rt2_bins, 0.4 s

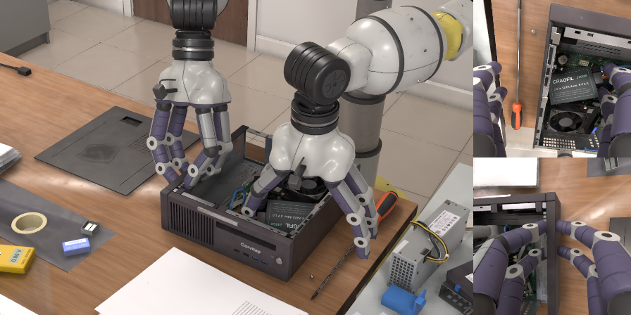R 999 122 81, 30 22 -93, 10 -98 -20, 11, tips 29 -18 234, 29 18 233, -29 21 233, -29 -6 231. L 945 378 50, -7 0 -100, 24 -97 -2, 202, tips 29 116 234, 29 -115 234, -29 -116 235, -29 115 235. Camera 1924 924 930, -67 -50 -55, -61 79 2

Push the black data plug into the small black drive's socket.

0 128 128 128 128 128 128 255 128 128 128 128 128 128 128 128 128 128 128 128 127 129 127 128 128 128 1 128 128 128 128 128 128 128 128 128 128 128 128
